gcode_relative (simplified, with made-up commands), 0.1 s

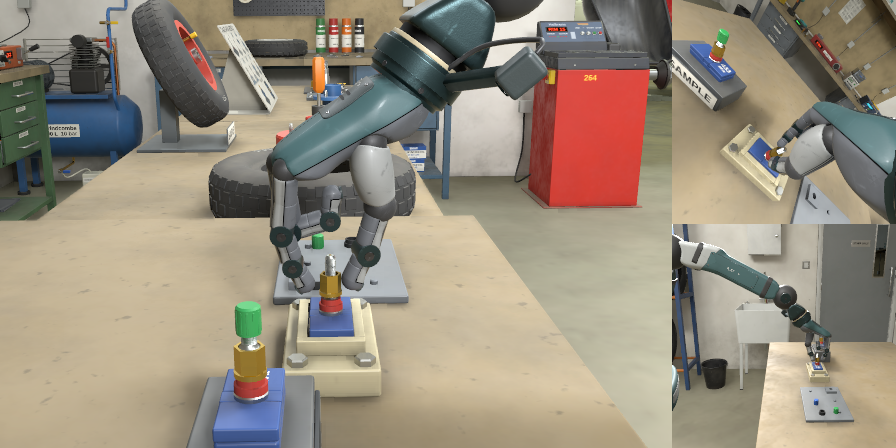R 622 -148 65, 0 -3 -100, 97 -24 1, 9, tips 14 30 124, 16 63 126, 7 44 65. Camera 787 335 240, -32 -91 -26, -94 34 -1

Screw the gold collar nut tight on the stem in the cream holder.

G91 G1 X-0.8 Y0.6 Z0.2 A-6.0 B0.5 C7.5 S7.9
M100 (middle) -1.0 1.7 3.6
